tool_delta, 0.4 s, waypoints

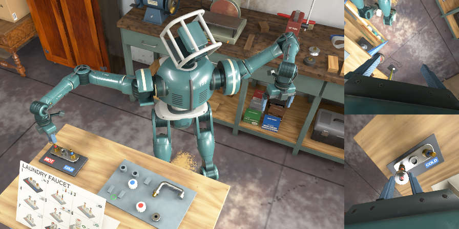R -600 1253 1042, 0 100 1, 71 1 -71, 37. L 459 1060 1064, 0 100 0, 98 0 18, 110. Base. Camera 1384, -1 72 69, 100 1 0

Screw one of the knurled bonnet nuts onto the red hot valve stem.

R500501504500500500463 L500500500 B500501500
